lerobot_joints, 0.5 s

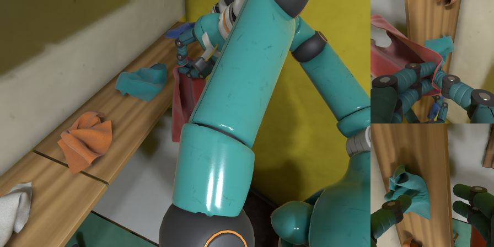R joints 108 67 -51 84 83 -99 -142, 565 -262 1307, 57 2 -82, -82 -2 -57, 50, tips 0 -34 146, 12 33 147, -12 33 147. L joints 136 32 -58 75 -101 99 74, 467 -76 1408, 72 -14 -68, 69 6 72, 0, tips 0 9 146, 12 -4 146, -12 -3 148. Torso joints 482. Base. Camera 235 281 1659, 40 -58 -71, -86 -51 -7
{"right_j1.pos": 108.1, "right_j2.pos": 67.3, "right_j3.pos": -50.9, "right_j4.pos": 83.6, "right_j5.pos": 83.1, "right_j6.pos": -99.1, "right_j7.pos": -141.6, "right_grip.pos": 40, "right_thumb_x.pos": 0.0, "right_thumb_y.pos": -34.1, "right_thumb_z.pos": 145.7, "right_index_x.pos": 11.5, "right_index_y.pos": 32.8, "right_index_z.pos": 146.5, "right_middle_x.pos": -11.5, "right_middle_y.pos": 32.8, "right_middle_z.pos": 146.9, "left_j1.pos": 135.5, "left_j2.pos": 31.6, "left_j3.pos": -57.7, "left_j4.pos": 75.1, "left_j5.pos": -100.6, "left_j6.pos": 99.5, "left_j7.pos": 74.0, "left_grip.pos": 0, "left_thumb_x.pos": 0.0, "left_thumb_y.pos": 8.6, "left_thumb_z.pos": 145.7, "left_index_x.pos": 11.5, "left_index_y.pos": -3.6, "left_index_z.pos": 146.2, "left_middle_x.pos": -11.5, "left_middle_y.pos": -3.0, "left_middle_z.pos": 147.8, "t1.pos": 481.9, "forward.pos": 0.0, "left.pos": 0.0, "turn_left.pos": 0.0}

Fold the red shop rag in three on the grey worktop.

{"right_j1.pos": 108.1, "right_j2.pos": 67.3, "right_j3.pos": -50.9, "right_j4.pos": 83.6, "right_j5.pos": 83.1, "right_j6.pos": -99.1, "right_j7.pos": -141.6, "right_grip.pos": 40, "right_thumb_x.pos": 0.0, "right_thumb_y.pos": -34.5, "right_thumb_z.pos": 145.7, "right_index_x.pos": 11.5, "right_index_y.pos": 33.4, "right_index_z.pos": 146.5, "right_middle_x.pos": -11.5, "right_middle_y.pos": 33.1, "right_middle_z.pos": 146.9, "left_j1.pos": 135.5, "left_j2.pos": 31.6, "left_j3.pos": -57.7, "left_j4.pos": 75.1, "left_j5.pos": -100.6, "left_j6.pos": 99.5, "left_j7.pos": 74.0, "left_grip.pos": 0, "left_thumb_x.pos": 0.0, "left_thumb_y.pos": -5.0, "left_thumb_z.pos": 139.0, "left_index_x.pos": 11.5, "left_index_y.pos": 5.3, "left_index_z.pos": 142.2, "left_middle_x.pos": -11.5, "left_middle_y.pos": 9.9, "left_middle_z.pos": 141.8, "t1.pos": 481.9, "forward.pos": 0.0, "left.pos": 0.0, "turn_left.pos": 0.0}
